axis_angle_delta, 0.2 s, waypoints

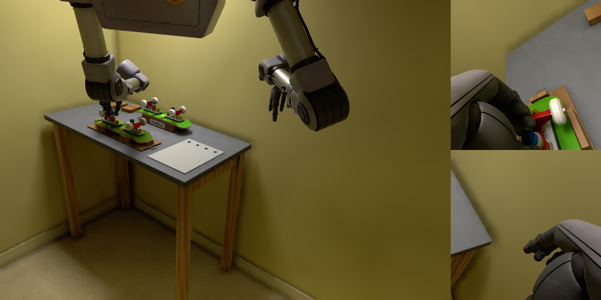R 306 -329 1006, 0 0 -100, 100 0 0, 96, tips 15 -12 123, 26 105 124, 5 106 125, -16 106 122, -40 102 103. L 478 365 880, 0 0 -100, -31 -95 0, 20, tips 15 -29 124, 22 -65 126, 5 -64 125, -11 -40 66, -27 -37 59. Base. Camera -785 -226 1348, 90 5 -43, 10 -99 8

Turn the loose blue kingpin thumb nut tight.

right position: 0.0 0.0 0.0; thumb: 0.0 0.0 0.0; index: 0.0 0.0 0.0
left position: 0.0 0.0 0.0; rotation: 0.25 0.73 -0.64 0.1; gripper: 1.3; thumb: 0.0 -0.4 0.0; index: 0.0 0.5 0.0; middle: 0.0 0.4 0.0; ring: 0.0 0.0 0.0; little: 0.0 0.0 0.0
base: 0.0 0.0 0.0
